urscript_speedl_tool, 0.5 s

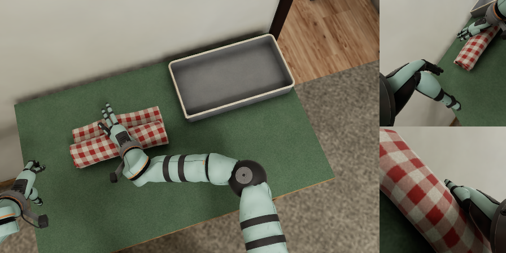R -230 1019 343, -22 89 40, -41 -46 79, 25, tips 47 86 64, 22 119 84, 3 129 86. L -398 907 161, 0 100 9, 7 9 -99, 81, tips 13 8 104, 18 -85 106, 3 -87 105. Camera 1041, -1 94 33, 100 1 0

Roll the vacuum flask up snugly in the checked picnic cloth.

speedl(in_tool([-0.006, 0.027, -0.040, 0.00, 0.00, 0.00]), a=5) # right
rq_move(175) # right
set_thumb([-0.002, 0.002, -0.004]) # right
set_index([0.000, 0.000, 0.000]) # right
set_middle([0.000, 0.000, 0.000]) # right
speedl(in_tool([0.000, -0.001, 0.001, 0.00, 0.00, 0.00]), a=5) # left
rq_move(0) # left
set_thumb([0.000, 0.000, 0.000]) # left
set_index([0.000, 0.000, 0.000]) # left
set_middle([0.000, 0.000, 0.000]) # left
